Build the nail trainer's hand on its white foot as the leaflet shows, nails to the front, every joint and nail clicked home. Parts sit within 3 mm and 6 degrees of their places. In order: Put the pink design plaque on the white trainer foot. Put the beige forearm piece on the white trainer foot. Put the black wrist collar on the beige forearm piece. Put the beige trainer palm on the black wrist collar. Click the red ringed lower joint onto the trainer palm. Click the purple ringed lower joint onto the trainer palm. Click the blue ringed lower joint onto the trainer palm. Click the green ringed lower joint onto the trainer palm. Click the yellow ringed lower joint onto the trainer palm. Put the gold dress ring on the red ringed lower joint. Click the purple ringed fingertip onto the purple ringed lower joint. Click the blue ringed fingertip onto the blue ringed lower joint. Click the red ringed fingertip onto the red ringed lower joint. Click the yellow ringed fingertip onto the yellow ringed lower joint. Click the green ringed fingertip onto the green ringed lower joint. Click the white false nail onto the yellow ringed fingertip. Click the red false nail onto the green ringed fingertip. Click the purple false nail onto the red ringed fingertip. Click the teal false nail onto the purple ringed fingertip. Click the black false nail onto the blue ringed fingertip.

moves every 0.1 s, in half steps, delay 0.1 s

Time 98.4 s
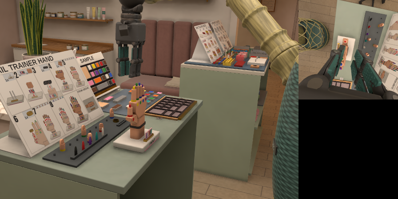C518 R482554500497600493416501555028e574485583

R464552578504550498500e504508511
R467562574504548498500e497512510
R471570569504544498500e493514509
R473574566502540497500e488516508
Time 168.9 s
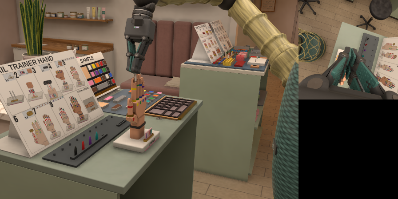C518 R486551493485593466408500539001e580496597

hold
R497502500
R494506501
R494510501
R497510500e493510505
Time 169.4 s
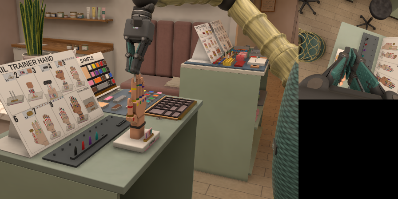C518 R485552493486593466408500539001e580497597

R501506498e496510505
Re499504502
hold
hold
R500510500
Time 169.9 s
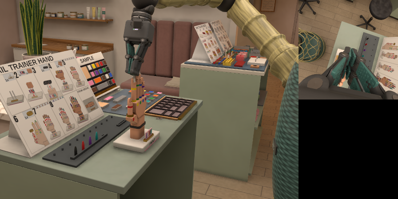C518 R485552493485593466408500539001e579498598

R500514500
R500514500
hold
hold
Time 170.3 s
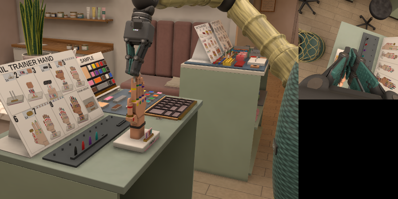C518 R485553493485593466408499539001e579498598

R500506500497500500500
R500500503494500501500
R500494503493500502500
R502490501493500502500
R503490500
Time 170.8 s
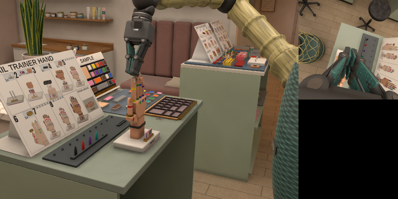C518 R485552493484591463408500539001e580500600

hold
hold
hold
R498502499500502500500
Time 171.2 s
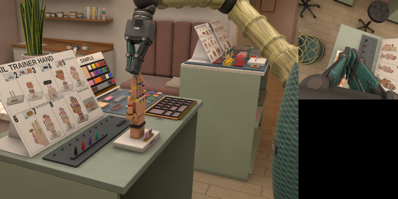C518 R486551494484591461408500539001e581500601

R498506499500504500510
R498504499500502500507
hold
hold
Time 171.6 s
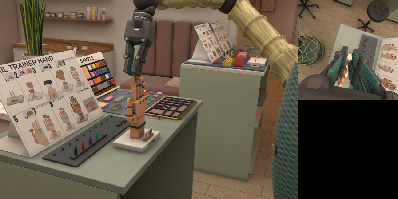C518 R485552493483591461408500540013e581500601

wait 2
R501484498
R497468498500500500503
R477462490
R453472478500500500504
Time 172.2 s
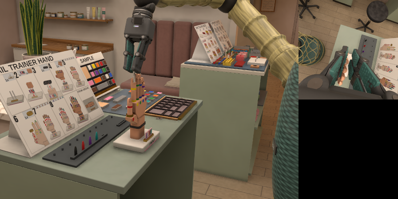C518 R485549493483591461408500540015e581499600

R434508471e445498464
R430542470e435512466
R436568475e440520473
R443578478499500502505e445524477
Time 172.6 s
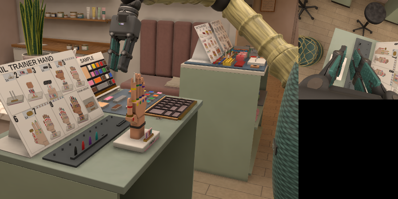C518 R473550488484591461408501540019e570498593

R449584480e449528480
R451586481e449528480
R454588481e449532480
R454586481500500503504e449534477
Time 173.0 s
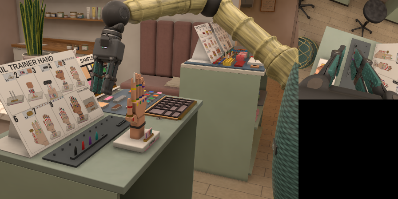C518 R461567484484591461408501540024e558504587

R454586481e450536476
R454586481e450536476
R460580483500502500500e456534478
R469570488e465532483
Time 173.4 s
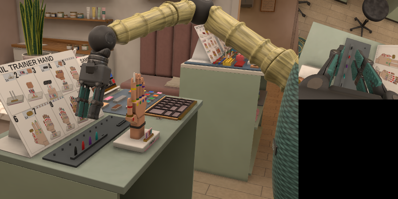C518 R451586480484591461408500539028e547511582

R484554495
R496538499
R501518498
R501506498
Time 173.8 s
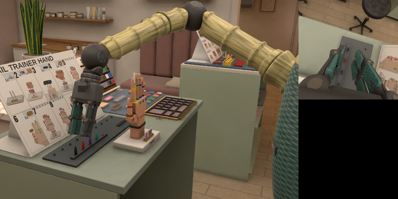C518 R446598478484591461408500540028e542517580

hold
hold
R500512500500500500485
R500524500
